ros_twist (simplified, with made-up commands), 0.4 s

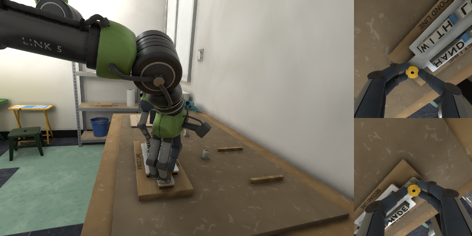R 465 -137 862, -2 -1 -100, -64 -77 2, 18, tips 0 -18 145, 12 17 146, -12 17 146. L 464 89 862, 2 0 -100, -77 -64 -1, 18, tips 0 18 144, 12 -16 146, -12 -16 146. Base. Camera 379 -473 1080, 28 92 -27, 96 -27 7

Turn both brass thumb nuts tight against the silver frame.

right_twist: {linear: {x: 0.003, y: 0.000, z: 0.001}, angular: {x: 0.01, y: 0.00, z: -0.53}}
right_gripper: {position: 0.003}
right_thumb: {thumb_x: 0.000, thumb_y: 0.000, thumb_z: 0.000}
right_index: {index_x: 0.000, index_y: 0.000, index_z: 0.000}
right_middle: {middle_x: 0.000, middle_y: 0.000, middle_z: 0.000}
left_twist: {linear: {x: -0.002, y: -0.002, z: 0.000}, angular: {x: -0.01, y: 0.02, z: -0.52}}
left_gripper: {position: 0.003}
left_thumb: {thumb_x: 0.000, thumb_y: 0.000, thumb_z: 0.000}
left_index: {index_x: 0.000, index_y: 0.000, index_z: 0.000}
left_middle: {middle_x: 0.000, middle_y: 0.000, middle_z: 0.000}
cmd_vel: {linear: {x: 0.000, y: 0.000}, angular: {z: 0.000}}
